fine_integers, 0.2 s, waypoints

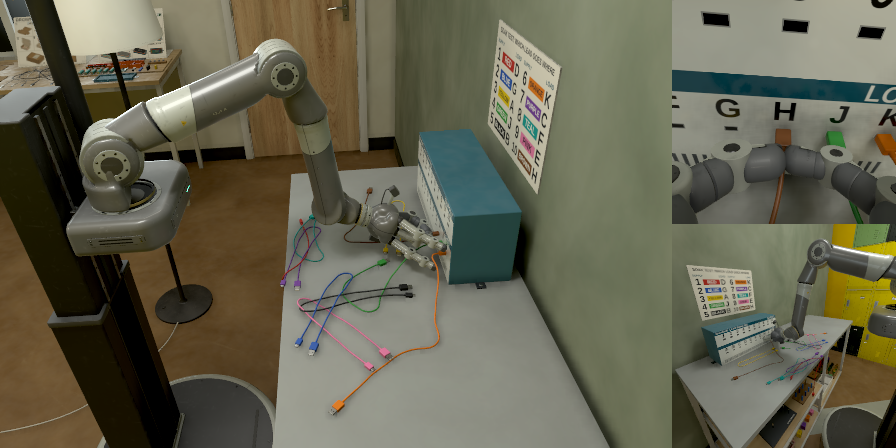R 762 140 71, 93 -4 -35, -3 -100 4, 0, tips 0 -11 156, 30 109 169, 0 9 160, -30 109 169. Base. Camera 509 -1015 893, 0 83 -55, 100 -4 -5
76187,14009,7143,25480,-12,17604,0,0,-1084,15622,3034,10894,16874,0,879,15959,-3034,10875,16915,0,0,0

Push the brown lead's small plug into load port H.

77189,13766,7338,25388,9,17725,0,0,-773,15627,3034,10927,16857,0,266,15795,-3034,10914,16896,9,1,-4
